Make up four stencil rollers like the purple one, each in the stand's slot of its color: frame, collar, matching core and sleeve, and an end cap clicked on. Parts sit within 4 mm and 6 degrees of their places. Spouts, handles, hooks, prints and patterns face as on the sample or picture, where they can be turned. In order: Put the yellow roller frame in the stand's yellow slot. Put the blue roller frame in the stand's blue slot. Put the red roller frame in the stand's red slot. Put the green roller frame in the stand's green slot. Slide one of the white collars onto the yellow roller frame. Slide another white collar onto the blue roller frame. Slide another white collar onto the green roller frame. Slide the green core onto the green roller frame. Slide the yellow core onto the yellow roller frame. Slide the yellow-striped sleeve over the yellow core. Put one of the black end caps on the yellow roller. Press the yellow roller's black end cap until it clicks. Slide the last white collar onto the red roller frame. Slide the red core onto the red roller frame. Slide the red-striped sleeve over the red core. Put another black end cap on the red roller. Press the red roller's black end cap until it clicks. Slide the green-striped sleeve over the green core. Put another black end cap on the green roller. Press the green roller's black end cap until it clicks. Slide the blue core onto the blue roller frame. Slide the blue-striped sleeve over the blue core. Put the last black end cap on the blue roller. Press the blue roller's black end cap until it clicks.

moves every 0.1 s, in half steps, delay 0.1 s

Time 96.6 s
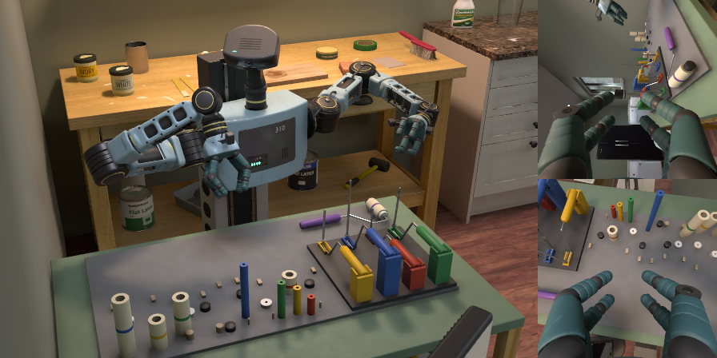C527 R477683596526584452412500452037t519473631i519527631m481527631r481473631e398675617 L597689678453501412499600501034t518526631i519475630m481475631r481525631e578678788

R420530412481512493500
R413542404478514494500
R410550402476516493500
R411550400475516492500 L499500502
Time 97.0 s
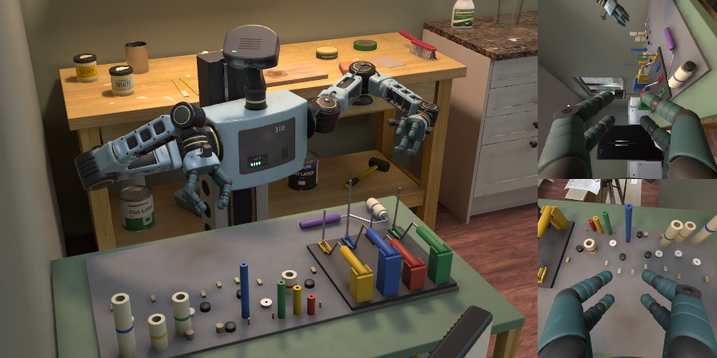C527 R465687581526577442409499458037t519473631i519527631m481527631r481473631e389683625 L597689678453501412499600501034t518526631i519475630m481475631r481525631e578678788

R410552402475516492500e457550579
R411552400475516492500
R411552400476516493500
R411552400476516493500
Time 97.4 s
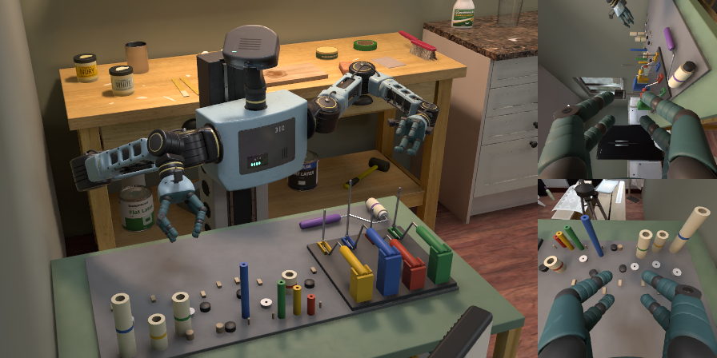C527 R451695564524568430406498467037t519473631i519527631m481527631r481473631e381691638 L597689678453501412499600502034t518526631i519475630m481475631r481525631e578678788

R411552400475516495500
R411554400474516493500e488516535
R413554404476514493500e493512524
R417556408476514493500e497510512
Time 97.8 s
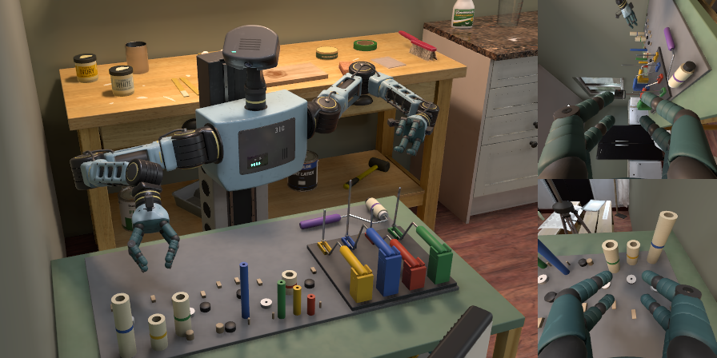C527 R436704547520557420403498475037t519473631i519527631m481527631r481473631e378694645 L597689678453501412499600502034t518526631i519475630m481475631r481525631e578678788

R426558418478512494500e501504503
R437562430483512494500e501506498
R457560451488508497500
R475552471
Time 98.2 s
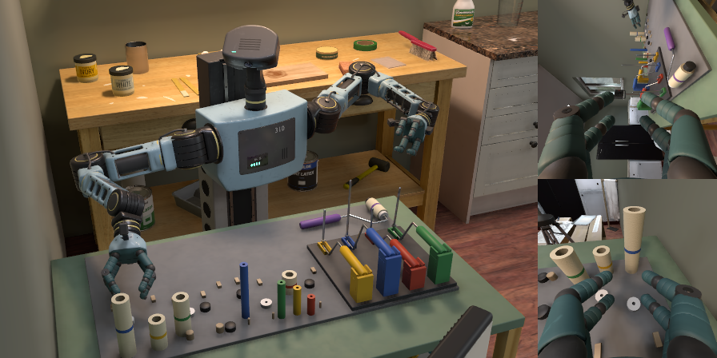C527 R424713533516548413402500482037t519473631i519527631m481527631r481473631e377696647 L597689678453501412499600502034t518526631i519475630m481475631r481525631e578678788

R490536489496502500500
R497518498
hold
hold
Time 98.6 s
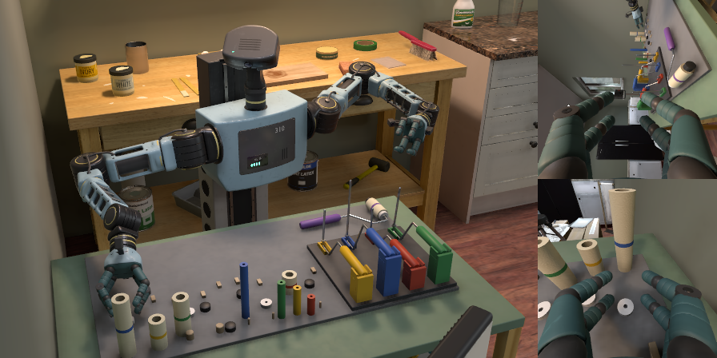C527 R422719530515545412401500483037t519473631i519527631m481527631r481473631e378696646 L597689678453501412499600502034t518526631i519475630m481475631r481525631e578678788

hold
hold
hold
R499500497
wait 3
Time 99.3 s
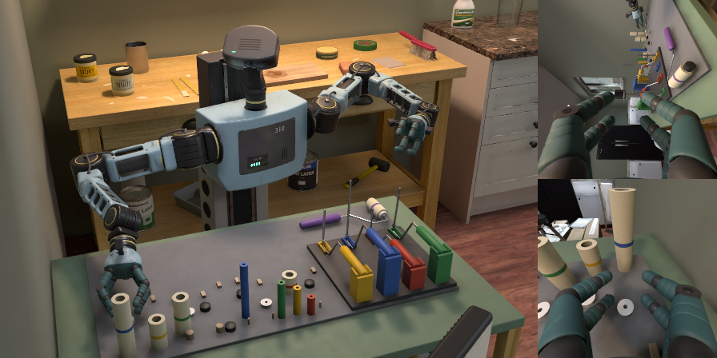C527 R422719530515545412401500483037t519473631i519527631m481527631r481473631e378696646 L597689678453501412499600501034t518526631i519475630m481475631r481525631e578679788

R499498502
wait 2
R503510507
R505524510501500498500
R505532510
R503530507
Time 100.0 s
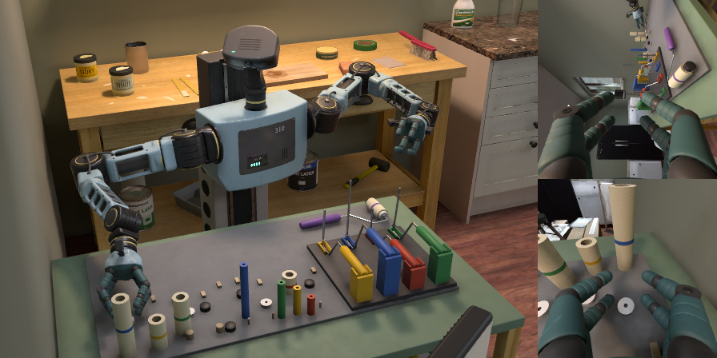C527 R422720531515545412401500483037t519473631i519527631m481527631r481473631e378696646 L597689678453501412499600502034t518526631i519475630m481475631r481525631e578679788

R500520504
hold
hold
hold
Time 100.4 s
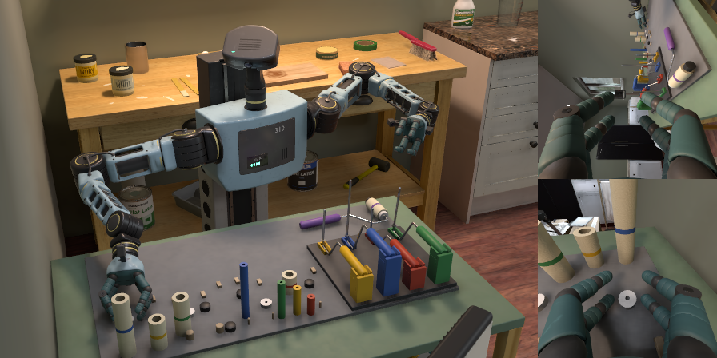C527 R423724531515546412401500483037t519473631i519527631m481527631r481473631e377696647 L597689678453501412499600502034t518526631i519475630m481475631r481525631e578679788

R500502500
hold
R500502500
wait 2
R500500500
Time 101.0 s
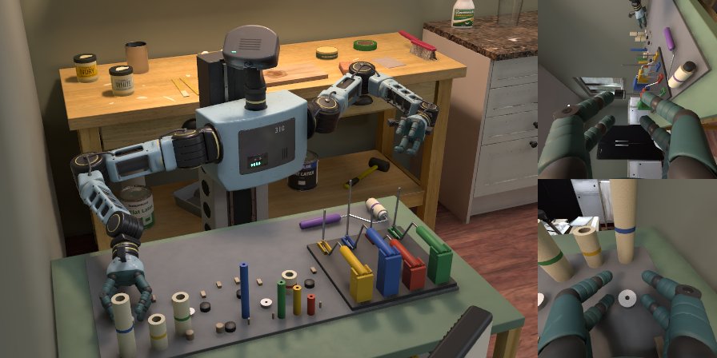C527 R423725531515545412401500483037t519473631i519527631m481527631r481473631e377696646 L597689678453501412499600501034t518526631i519475630m481475631r481525631e578678788

R500498500
hold
hold
Rt500503500i500497500m500492500r500508500
Rm500494502r500506502
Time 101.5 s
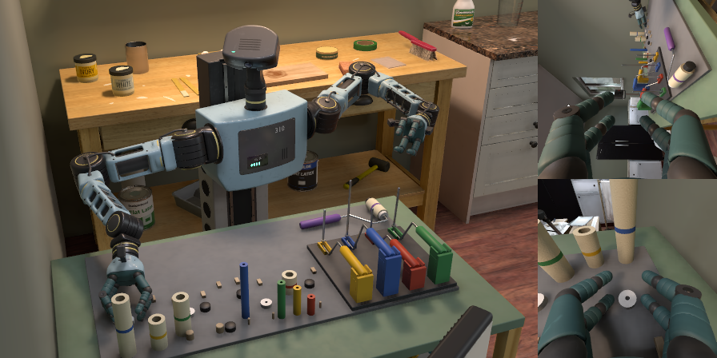C527 R423725531515546412401500483037t519473631i519527631m481527631r481473631e377696646 L597689678453501412499600502034t518526631i519475630m481475631r481525631e578679788

Ri500498500m500494501r500506501
Rm500493501r500507501
Rm500493501r500509499
Rm500493501r500509499
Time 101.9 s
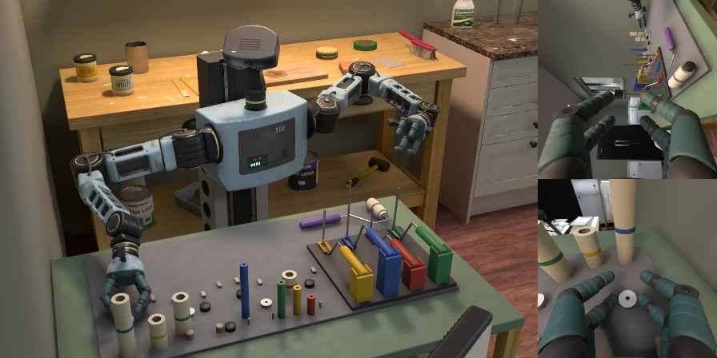C527 R423724531515546412401500483032t519476631i519524631m481521632r481480632e377696646 L597689678453501412499600501034t518526631i519475630m481475631r481525631e578679788

Rm500491499r500511498
Rr500510498
Rm500490498
hold
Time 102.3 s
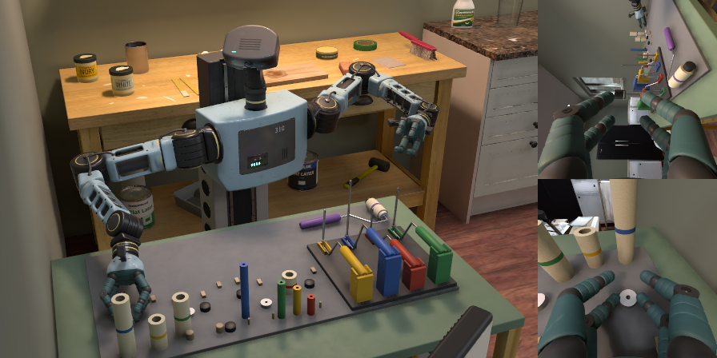C527 R423724532515546412401500483032t519476631i519524631m481520634r481482633e377696647 L597689678453501412499600501034t518526631i519475630m481475631r481525631e578678788

hold
R502484501
R510464506
R534444521500496500500
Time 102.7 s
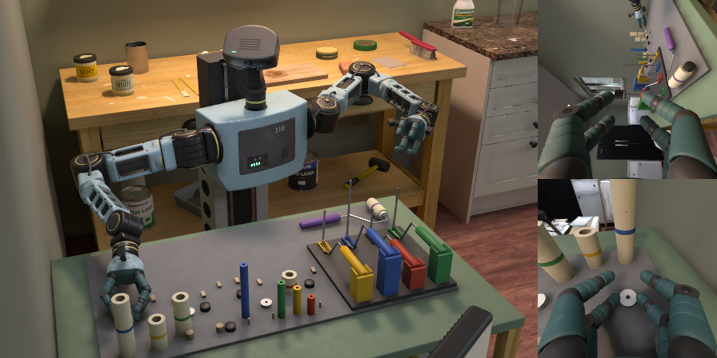C527 R423723532515546412401500483032t519476631i519524631m481520635r481482633e377696647 L597689678453501412499600501034t518526631i519475630m481475631r481525631e578679788

R562434540500494500500e499500502
R589434554498490499500e503506495
R603440562498488499500
R610448566500486500500
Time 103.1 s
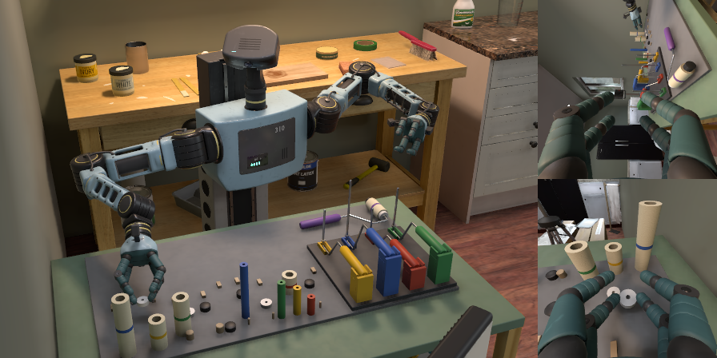C527 R433713538518545413402500480032t519476631i519524631m481520635r481482633e377696646 L597689678453501412499600501034t518526631i519475630m481475631r481525631e578678788

R613450568500486500500
R615450569500486500500
R617452570500486500500
R615452569500488500500
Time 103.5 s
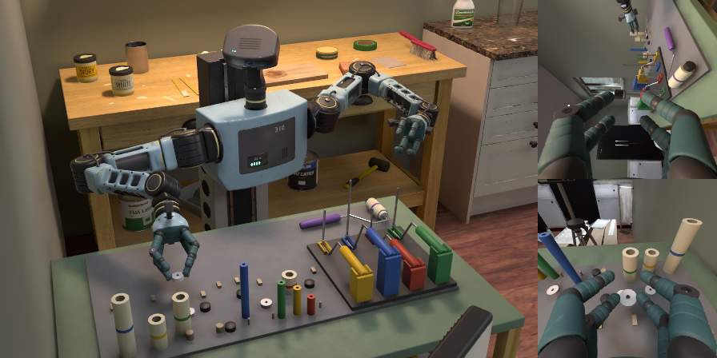C527 R452705549524545414404500473032t519476631i519524631m481520635r481482633e379695642 L597689678453501412499600501034t518526631i519475630m481475631r481525631e578678788

R615454569500488500500
R615456569500486500500
R616458572500486500500
R616460572500486500500
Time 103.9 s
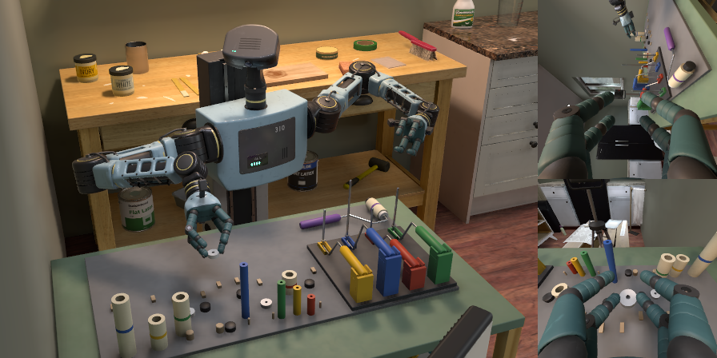C527 R471697560530545416406500466032t519476631i519524631m481520635r481482633e383690632 L597689678453501412499600502034t518526631i519475630m481475631r481525631e578678788

R617464573498486499500
R618468571500486500500e578446421
R618470571500486500500
R618472571500486500500
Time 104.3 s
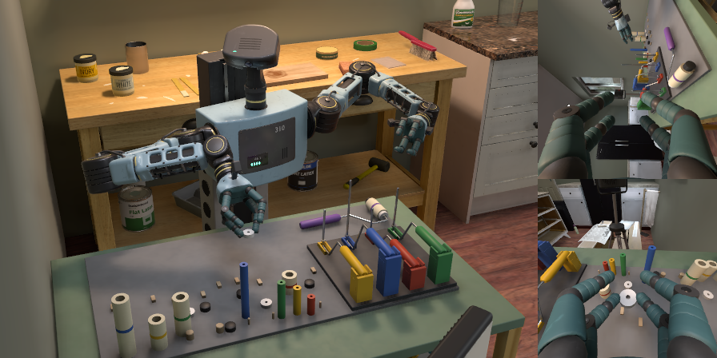C527 R491692572537545419409500459032t519476631i519524631m481520635r481482633e394683619 L597689678453501412499600502034t518526631i519475630m481475631r481525631e578678788

R617476573500486500500
R619478574500486500500
R617480573498486499500e620444460
R617484573499486497500e622448471
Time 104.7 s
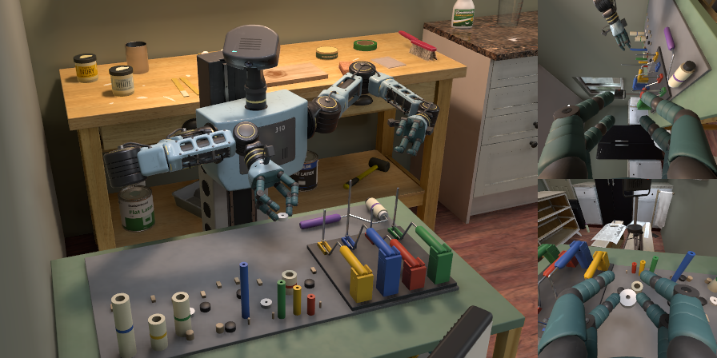C527 R511688583542546422412499453032t519476631i519524631m481520635r481482633e412673608 L597689678453501412499600502034t518526631i519475630m481475631r481525631e578678788

R614488571499486497500e621454482
R607498567500486500500e614464489
R593510558500488500500
R566526542500490500500
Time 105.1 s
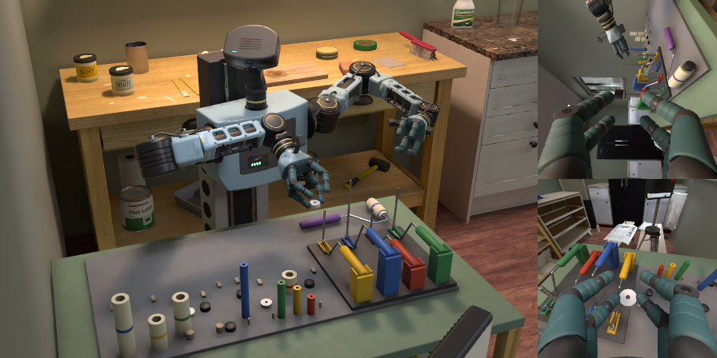C527 R530686595548545425416499446032t519476631i519524631m481520635r481482633e433665604 L597689678453501412499600502034t518526631i519475630m481475631r481525631e578678788

R537534527
R513528513
hold
hold
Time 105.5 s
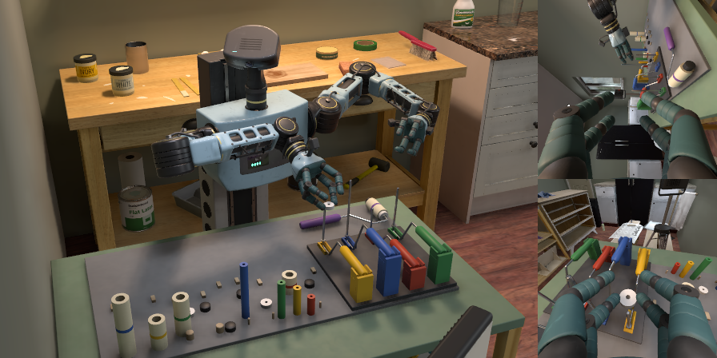C527 R537691599550545426417499444032t519476631i519524631m481520635r481482633e442664603 L597689678453501412499600502034t518526631i519475630m481475631r481525631e578678788

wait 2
R498498499
R497498501
R495500504
R491502507
R489504510
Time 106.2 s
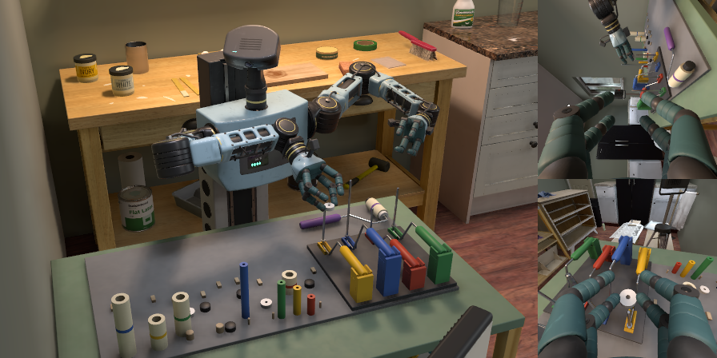C527 R537691599550545426418500443032t519476631i519524631m481520635r481482633e443665603 L597689678453501412499600501034t518526631i519475630m481475631r481525631e578678788

R488504512
R488504512
R489506510
R490508508
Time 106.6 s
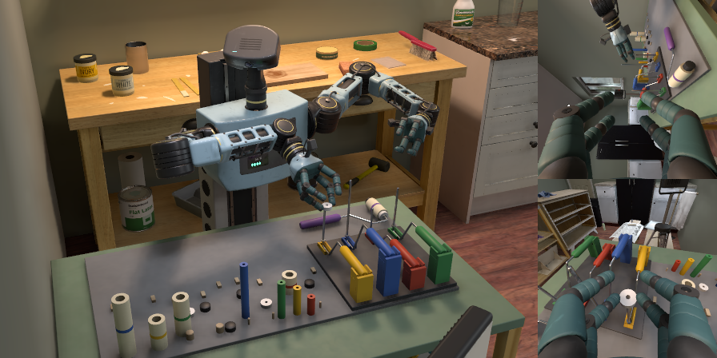C527 R536692601550545426418500443032t519476631i519524631m481520635r481482633e442665603 L597689678453501412499600501034t518526631i519475630m481475631r481525631e578678788

R494510506
R495512504501500498500
R496510502
R497508501
